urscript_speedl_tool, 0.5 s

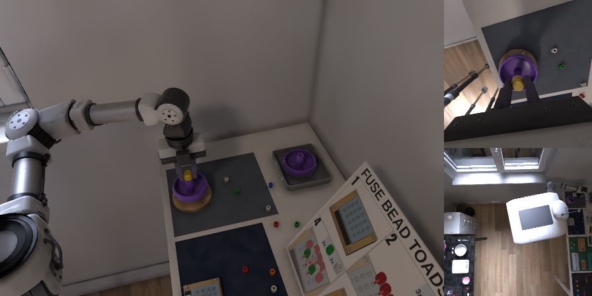R -143 671 623, 0 100 0, 98 0 19, 25. Base. Camera 764, -5 68 73, 100 8 0

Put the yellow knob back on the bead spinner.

speedl(in_tool([0.000, 0.001, 0.000, 0.00, 0.00, 1.98]), a=5)
rq_move(215)
set_base([0.000, 0.000, 0.000])
